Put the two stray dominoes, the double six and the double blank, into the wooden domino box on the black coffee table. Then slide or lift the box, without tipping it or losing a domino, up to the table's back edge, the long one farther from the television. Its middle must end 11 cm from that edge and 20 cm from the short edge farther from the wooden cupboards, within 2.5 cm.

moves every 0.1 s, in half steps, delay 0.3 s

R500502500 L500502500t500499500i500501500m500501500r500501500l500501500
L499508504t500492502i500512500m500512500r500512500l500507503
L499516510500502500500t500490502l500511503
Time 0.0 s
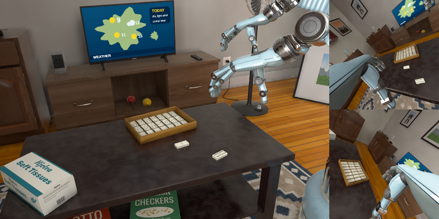C525 R574564526500600500416500554108t516523626i525655627m507655627r489656622l472656603e638518574 L549573423500600500584500446108t516477626i525345627m506345627r489344622l472344603e630545348

L497532521500506500500t500489500i500512500m500512500r500512500l500514501
L495550533500512500500t500489499i500512500m500512500r500512500l500512500
L490568546500516502500t500490499i500512500m500512500r500512500l500509499
L490580556502518502500t500492499i500505500m500505500r500505500
L490584558502522502500t500493499i500504500m500504500r500504500
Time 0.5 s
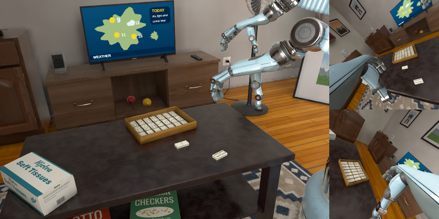C525 R574564526500600500416500554108t516523626i525655627m507655627r489656622l472656603e638518574 L549578427500600500582500443091t516466628i525359627m506358627r489358622l472359607e628545348

L490586560500524502500t500495500
L488588558500524502500t500495500
L488588558502524502500t500498500i500502500
L489590554502522500500t500495500i500504500m500503500
L491592550502522500500t500499500i500499500m500501500
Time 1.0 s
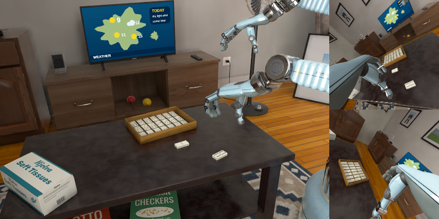C525 R574564526500600500416500554108t516523626i525655627m507655627r489656622l472656603e638518574 L546600442499600500569500428070t516456628i525369627m506369627r489368622l472366606e615550351

L492588542502520502500i500499500
L494580529502514502500i500498500m500499500
L498562516502508502500m500499500
L499542506
L500522502500500500500
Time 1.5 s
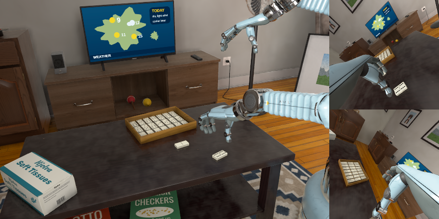C525 R574564526500600500416500554108t516523626i525655627m507655627r489656622l472656603e638518574 L543624455499600501553501415065t516452628i525370627m506370627r489369622l472366606e599557359

L500510500
L500504500
hold
Lt500499500i500501500m500501500r500501500l500502500
L500506500t500488499i500512500m500512500r500512500l500512500
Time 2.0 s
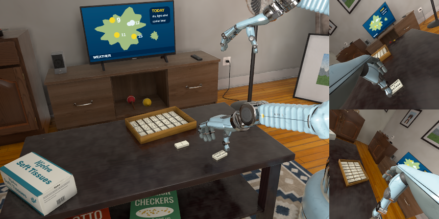C525 R574564526500600500416500554108t516523626i525655627m507655627r489656622l472656603e638518574 L543632457499600501551502414066t516452628i525370627m506370627r489369622l472366606e597563362

L500514498l500512500
L500528498t500492500i500505500m500506500r500506500l500506500
L500544500t500494500i500504500m500502500r500505500l500504500
L502548500t500499500i500501500r500503500
L502542498t500493500i500506500m500503500
L500532498t500487498i499509499m500505499
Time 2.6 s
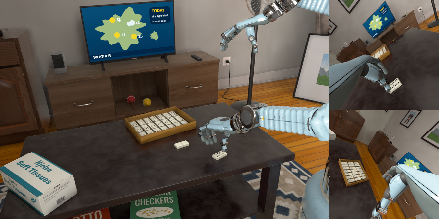C525 R574564526500600500416500554108t516523626i525655627m507655627r489656622l472656603e638518574 L543635457499600502551502414044t516440627i525380627m506380627r489379622l472377606e597565363

L500522500t500501500i500501500m501500500
L500512500t500505500m500501500
Lt500509501i501495501
Lt500506500i501496501
Lt500505500i501496501
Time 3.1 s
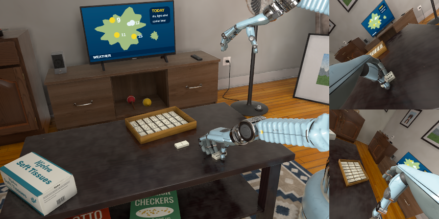C525 R574564526500600500416500554108t516523626i525655627m507655627r489656622l472656603e638518574 L543644457499600502551502414029t516431627i524388627m506384627r489382622l472380606e598570365

Lt500503499i500499501m500501500r500501500l500502500
Lt500492501i500504501m500511500r500511500l500511500
L502506498t500489499i500505500
L502504498m500505500r500505500l500505500
Lt500494499i500505500r500503500l500502500
Lt500499501i500505501
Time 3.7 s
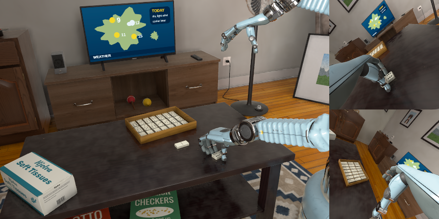C525 R575564526500600500416500554108t516523626i525655627m507655627r489656622l472656603e638518574 L543644457499600502551502414036t516438627i525385627m506386627r489385623l472383606e598570365

Lt500498499i499502500m500502499r500504500l500503500
L500500498t500494498i499504499m500504499
L500492498t501489497i499505499m500505499
L500474500t501489498i499506499r500502499
L498456502
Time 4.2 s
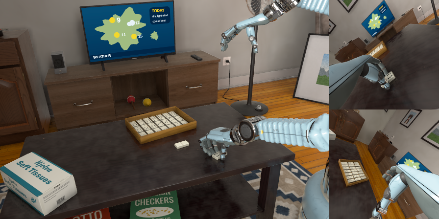C525 R574564526500600500416500554108t516523626i525655627m507655627r489656622l472656603e638518574 L543644457499600502551502414025t516431628i525390628m506391627r489393623l472391606e598570365

L493452509m500505499
L485456520
L481470523i500507499
L484486516
L491496509
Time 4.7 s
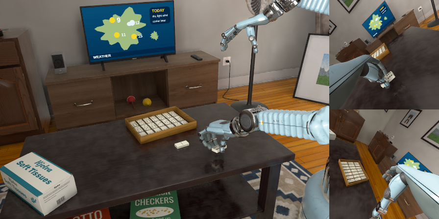C525 R574564525500600500416500554108t516523626i525655627m507655627r489656622l472656603e638518574 L543636457499600501551502414022t516429627i524389627m506391627r489395622l472392606e597566364

L497500505
hold
hold
hold
hold
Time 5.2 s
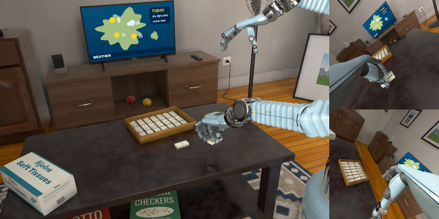C525 R574564526500600500416500554108t516523626i525655627m507655627r489656622l472656603e638518574 L539631461499600501551502414022t516429627i525390627m507391627r489395622l472392606e593565366

hold
L500504500
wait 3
L495502509
L487502522500502500500
L476500544
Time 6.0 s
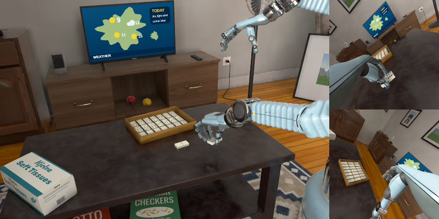C525 R574564526500600500416500554108t516523626i525655627m507655627r489656622l472656603e638518574 L539631461499600502551502414022t516429627i525390627m507391627r489395622l472392606e593565366

L466498563500504500500
L456496579500506500500
L450496590500506502500
L450498594502506502500
L450502594502506502500
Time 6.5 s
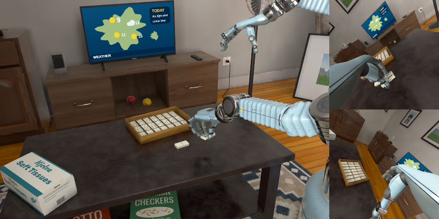C525 R574564526500600500416500554108t516523626i525655627m507655627r489656622l472656603e638518574 L533631473500600501549501413022t516429627i525390627m507391627r489395622l472392606e587570373

L448502594500506500500
L449502596500506500500
L449502596500506502500
L448504594500506502500t500492498i499505499m500504500r500501501
L448504592502506502500t500495498i499504499m500503499r500500501
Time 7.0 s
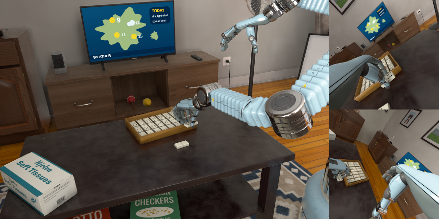C525 R574564526500600500416500554108t516523626i525655627m507655627r489656622l472656603e638518574 L519631499500600501543501410022t516429628i525390627m507391627r489395622l472392606e572578397

L452508588502504502500t500496498i500503499
L463524566t501493498i500504499m500504499r500501500
L478540541501500504500t501491497
L489540520t501493499i499503500m500503500
L495528505t501495499i499502500m499502500
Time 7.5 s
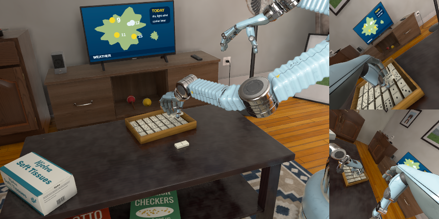C525 R574564526500600500416500554108t516523626i525655627m507655627r489656622l472656603e638518574 L506632524501600501538501408023t516430628i525390627m507391627r489395623l472392606e564579427

L498514498t501496499
Lm500503499
Lt500492498i500505499m500504499r500501500
Lt500491497i500506499
L500504498t500494499i500504499m500503499
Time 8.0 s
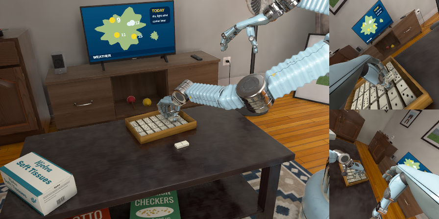C525 R574564525500600500416500554108t516523626i525655627m507655627r489656622l472656603e638518574 L504639528499600501538502408023t516430628i525389627m506391628r489395623l472392606e565580438

L500506498t500498500i500501500m500501500
L500506500t500502500i499498500m500499500r500499500l500499500
Lt501504499i499496500m500496500r500496500l500496500
Lt501504501i500494500m500494500r500494500l500494500
L500492500t501515499i500485500m500484499r500484500l500484500
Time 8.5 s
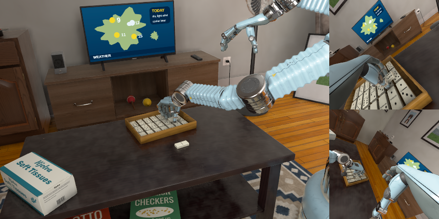C525 R574564526500600500416500554108t516523626i525655627m507655627r489656622l472656603e638518574 L504640527499600502538502408024t516431628i525390627m506391628r489395623l472392606e565580438

L499480496t499517499i500489501m500489500r500485500l500486500
L501464482t500508499i500496501m500494500
L505456461t500501498i500502500
L507470432t500496499
L509490408
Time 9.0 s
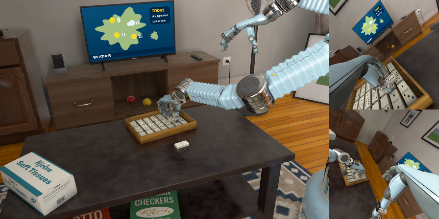C525 R574564526500600500416500554108t516523626i525655627m507655627r489656622l472656603e638518574 L504636527499600502538502408055t516448630i524375627m506377627r489379623l472376606e565580437

L512502397500502498500t500499500
L514502395
L514504395
L512508397
L512510410
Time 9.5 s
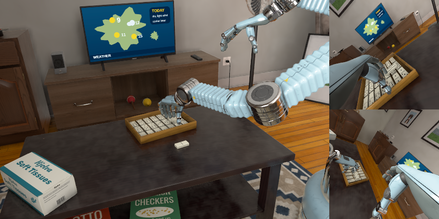C525 R574564525500600500416500554108t516523626i525655627m507655627r489656622l472656603e638518574 L506631505498600501538502408051t516445628i524378627m506377627r489377623l472375606e566578415

L510512424
L507510447
L504506467
L500504484
hold
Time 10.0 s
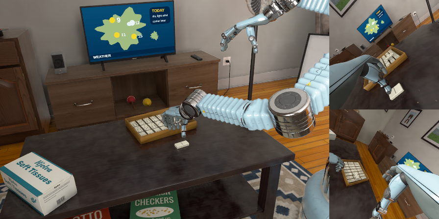C525 R574564526500600500416500554108t516523626i525655627m507655627r489656622l472656603e638518574 L509632481499600502538502407050t516445628i524378627m506377627r489377623l472375606e573576394

hold
hold
L500510500t500495500i500505500m500505500r500505500l501505500
L500518500
L500534500m500505500r500505500
L500544500500502500500t500501500i501500500m500500499
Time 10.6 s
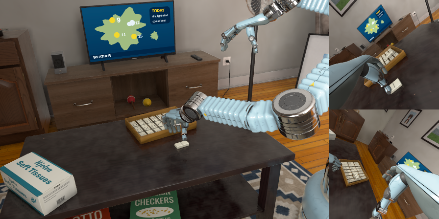C525 R574564526500600500416500554108t516523626i525655627m507655627r489656622l472656603e638518574 L509633478499600501538502407050t516445628i524378627m506377627r489377623l472375606e574575391

L502544500t500498500i500502500m500501500
L500534500t500498499i500501500
L500524500t500498500i500502500m500502500
L500516500t500494500i500505500m500503500
L500508500t500499500i500499500m500501500
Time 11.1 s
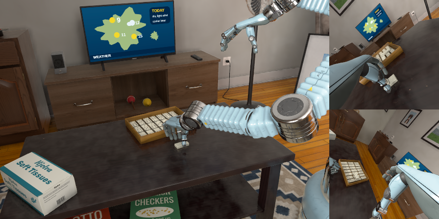C525 R574564526500600500416500554108t516523626i525655627m507655627r489656622l472656603e638518574 L510641478499600502537502407042t516441628i525383627m506382627r489383623l473380606e575580394

Li500499500m500499500
Lt500502499
Li500497500m500499500
Lt500496499i500504501m500506500r500506500l500506500
Lt500495499i500505501m500511500r500511500l500511500
Lt500495499m500506500r500505500
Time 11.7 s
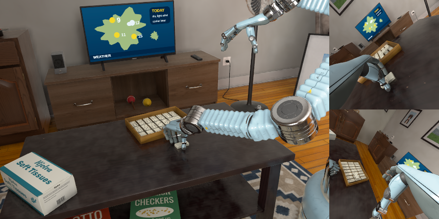C525 R574564526500600500416500554108t516523626i525655627m507655627r489656622l472656603e638518574 L509644478499600502537502407037t516438627i525385627m506383627r489383623l473380606e576582396

L502506498t500496502i500505500m500505500r500505499
Li500505500m500499500
Lt500501500i500505500
R500502500 L502506498t500497499i499500500m500501500r500503500l500502500
L500500498t500492497i499502499m500503499
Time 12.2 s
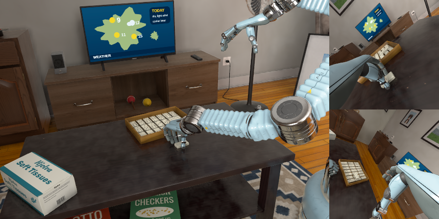C525 R574564526500600500416500554108t516523626i525655627m507655627r489656622l472656603e638518574 L509644479499600502537502407025t516431628i525389627m506391627r489392622l473390606e576582396

L500488498t501487497i499504499m500504499e494484489
L500468500i500506499e492474483
L498454502m500504499r500502500e490470483
L493452511t500491499i500507499m500505499e485472494
L489458522
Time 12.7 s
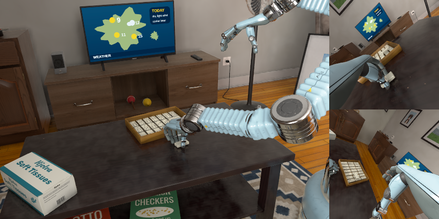C525 R574564526500600500416500554108t516523626i525655627m507655627r489656622l472656603e638518574 L510642478499600501537501407022t516429627i524390627m507391627r489394622l473392606e575581395

L489474522t500493498i499505499m500504499
L492488515t500495498i499504499m500503499r500501499
L497498508t501492497i499506499m500504499r500502499
Lt501491497
Lt501493498i500504499m500503499
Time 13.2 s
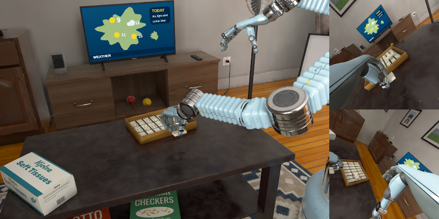C525 R574564526500600500416500554108t516523626i525655627m507655627r489656622l472656603e638518574 L507631482499600501537501407022t516429628i525390627m507391627r489394623l473392606e572575394

Lt501495499i500503500r500501500
L498502500t500497499i500502500m500502500
L495500511502498500500
L489500524502494500500
L476498546500488500500t501495498i500503499
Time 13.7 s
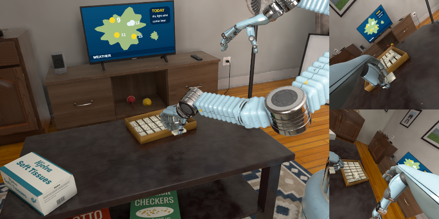C525 R574564526500600500416500554108t516523626i525655627m507655627r489656622l472656603e638518574 L507631483499600501537501407022t516430628i525390627m507391627r489395622l473392606e571575395

L465496567498482500500t501496499
L457500583500476500500i500502500
L452502593500470502500t500497499
L451504598500470502500
L452508593500472502500t500498499
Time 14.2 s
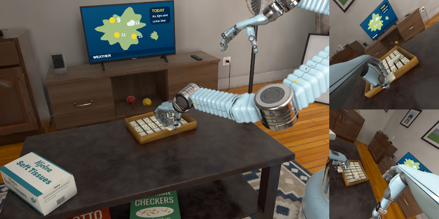C525 R574564526500600500416500554108t516523626i525655627m507655627r489656622l472656603e638518574 L501631495500600501547501412023t516430627i525390627m507391628r489395622l473392606e568576404

L464524572500480502500
L478540545501488504500
L489538520
L495528505500498502500
L498514500
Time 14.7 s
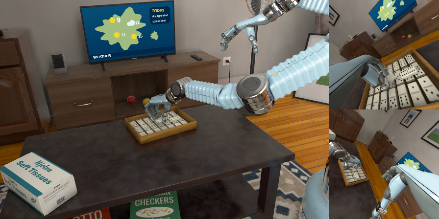C525 R575564526500600500416500554108t516523626i525655627m507655627r489656622l472656603e638518574 L490634518500600501566501425023t516430627i525390628m507391628r489395622l473392606e564578432

hold
hold
L500504500
Lt500498501i500501500m500501500
L500506500t500499501
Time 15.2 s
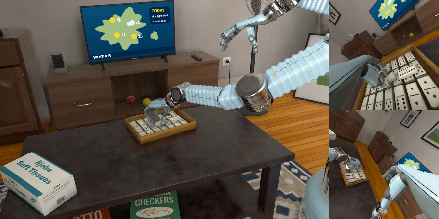C525 R574564525500600500416500554108t516523626i525655627m507655627r489656622l472656603e638518574 L488639519499600501567502426023t516430627i525390628m507391628r489395622l473392606e565579438

L500510498t500501499i500499500m500499500r500499500l500499500
Lt500505499i500496500m500496500r500496500l500496500
L500506500t500504500i500494500m500494500r500494500l500494500
L500494500t500513499i500491500m500491500r500489500l500490500
L504480497t500508499i500497500m500496500l500492500
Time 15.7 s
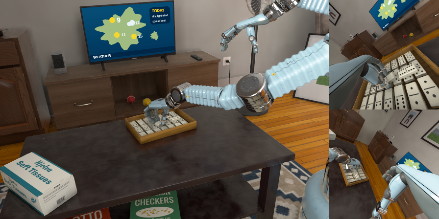C525 R575564526500600500416500554108t516523626i525655627m507655627r489656622l472656603e638518574 L488639519499600502567502426025t516431628i525389628m507390627r489395622l473392606e565580438

L521460491500504500500t501501498
L544454482500512500500t500497500i500502500
L567470473500524500500t500497501
L582492466500534500500
L586504464500536498500t500498498
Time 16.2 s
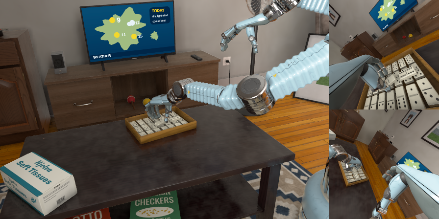C525 R574564526500600500416500554108t516523626i525655627m507655627r489656622l472656603e638518574 L492633518499600501565502424040t516440627i525383628m507383627r488383622l473381606e564579434

L578506469500532498500
L556508478500522498500
L531510488500512498500e501490476
L513508494
L504504497502502498500
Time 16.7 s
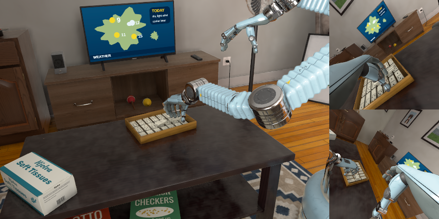C525 R574564526500600500416500554108t516523626i525655627m507655627r489656622l472656603e638518574 L512631510498600501542502409038t516438627i525384628m507383627r489383622l473381606e567580413

hold
hold
L502510500t500495500i500505500m500505500r500505500l500505500
L502518500
L500526498i500505500m500505500r500505500l500505500
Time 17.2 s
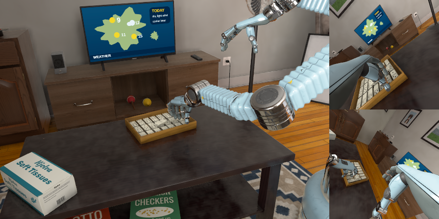C525 R574564526500600500416500554108t516523626i525655627m507655627r489656622l472656603e638518574 L515632508499600502538502408037t516437627i525384628m507383627r488383622l473381606e567579409

L500530498t500496501i500505500m500505500r500505500l500505500
L500526500t500493500i500505500m500505500r500505500l500505500
L500518500t500494499i500505500m500505500r500505500l500505500
L500510500i500506500m500505500r500505500l500505500
L500504500i500506500m500506500r500505500l500505500
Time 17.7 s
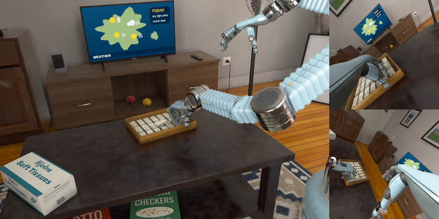C525 R574564526500600500416500554108t516523626i525655627m507655627r489656622l472656603e638518574 L515638508499600502538502408024t516431628i525391628m507390628r489390622l472388606e568581411

Li500506500m500506500r500505500l500505500
Li500506500m500506500r500505500l500505500
Lt500495500i500506500m500506500r500505500l500505500
L500504498t500495500i500506500m500506500r500505500l500505500
L503504495t500496500i499501500m500505500r500505500l500505500
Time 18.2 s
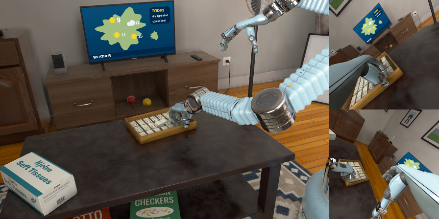C525 R574564526500600500416500554108t516523626i525655627m507655627r489656622l472656603e638518574 L515639508499600502538502408009t516425626i525399628m507399628r489398622l472396606e569582411

L511504490t500503500i499504499m499501499r500507500l500506500
L522504481t501495497i498508497m499503498
L532504471498502500500t502486493i498513495m499506497r500503499
L543504464500504500500t502482492r500503499
L552502454500504498500m500505498
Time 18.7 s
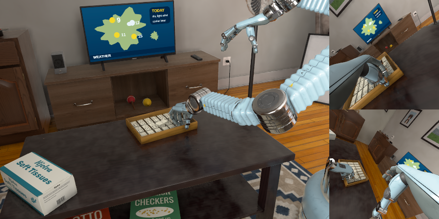C525 R574564526500600500416500554108t516523626i525655627m507655627r489656622l472656603e638518574 L517639507499600502538502408004t516425627i525404628m507404627r489406622l472404606e569582410

L561502447500504498500t501485494i497511496
L567502442500506498500t501485495
L568502440500506498500
L569502442498506498500
L569502442498508498500
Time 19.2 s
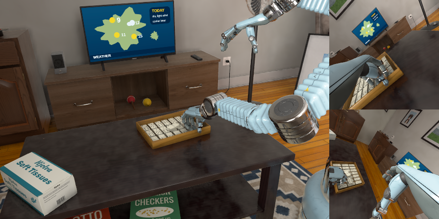C525 R574564526500600500416500554108t516523626i525655627m507655627r489656622l472656603e638518574 L531640495499600502535503406000t517422624i525405627m507405627r488406622l472406606e575581395

L569502442498508498500
L568502440498508498500
L568502440500506498500
L567502442500506498500
L567502442498506498500
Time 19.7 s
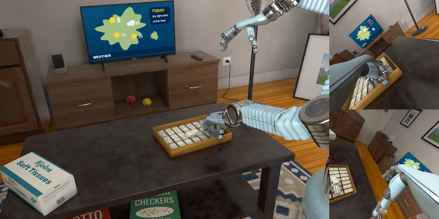C525 R574564526500600500416500554108t516523626i525655627m507655627r489656622l472656603e638518574 L550640478499600502529503404001t517422624i524405627m507405627r488407622l472406606e585574377

L569502442498506498500
L569502442498506498500
L561502447
L554502452498502498500
L545502459
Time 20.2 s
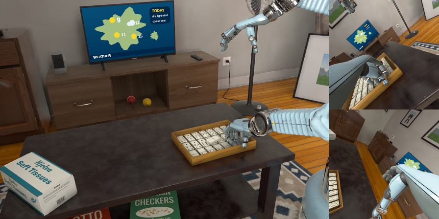C525 R574564526500600500416500554108t516523626i525655627m507655627r489656622l472656603e638518574 L568640462499600503524503403001t517422624i524405627m507405627r488407622l472406606e595562363

L536502469
L524502481
L514502488
hold
L502502498t501487496m499506498r500504498
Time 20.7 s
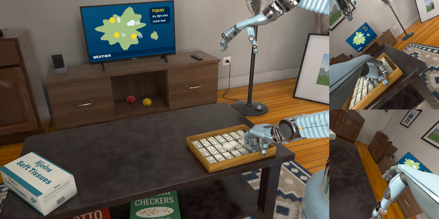C525 R574564526500600500416500554108t516523626i525655627m507655627r489656622l472656603e638518574 L581640451499600503523503403001t517422624i524405627m507405626r488407622l472406606e605553355

hold
hold
Lt500493500i499506498m500503499r500501500
L500500498t500499500i500500501m501500500r500500501
Lt500502500i500498500m501497500r500497500l500498500
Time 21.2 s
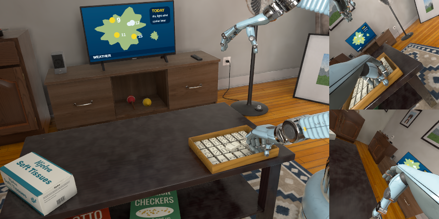C525 R574564526500600500416500554108t516523626i525655627m507655627r489656622l472656603e638518574 L582640450499600503523503403001t517422624i524405627m506406626r488408622l472406606e607552355

L500500500t500503500i500496500m500495500r500495500l500495500
Lt500512502i501485500m500486500r500488500l498484500
L500498500t500518503i500481500m500484501r500481500l500484501
L500488500t500514502i500487500m500486500r500484500l500487501
L498476498t500504500m500493500l502490499
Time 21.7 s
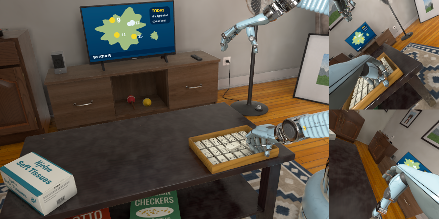C525 R574564526500600500416500554108t516523626i525655627m507655627r489656622l472656603e638518574 L582639450500600502523502403008t516426625i524401627m506402627r488404622l472402606e606551355

L491456491t500496500
L482440484
L475444481t500498500
L471460478
L470468476
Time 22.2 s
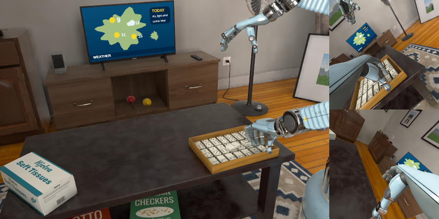C525 R574564526500600500416500554108t516523626i525655627m507655627r489656622l472656603e638518574 L581631448499600502523502403035t516437627i525386628m507386627r488386622l473383606e605544354

L475476481
L482486488
L489494493
hold
hold
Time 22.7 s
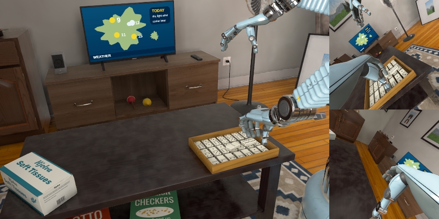C525 R574564526500600500416500554108t516523626i525655627m507655627r489656622l472656603e638518574 L574620443500600502522502403034t517436627i525386628m507386627r488386622l473382606e596520360

hold
L502504502
hold
hold
hold
hold
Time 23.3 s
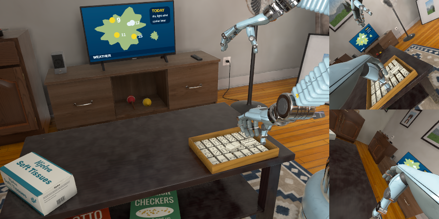C525 R574564526500600500416500554108t516523626i525655627m507655627r489656622l472656603e638518574 L573619442500600502522502403034t517436627i525386628m507386627r488386622l473382606e596518361

hold
hold
hold
hold
hold
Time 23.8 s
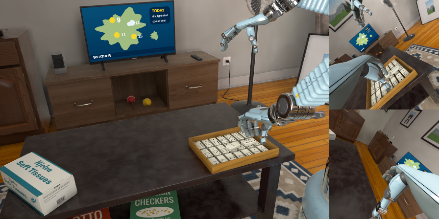C525 R574564526500600500416500554108t516523626i525655627m507655627r489656622l472656603e638518574 L573619442500600502523502403034t517436627i525386628m507386627r488386622l473382606e596518361

hold
hold
hold
hold
hold
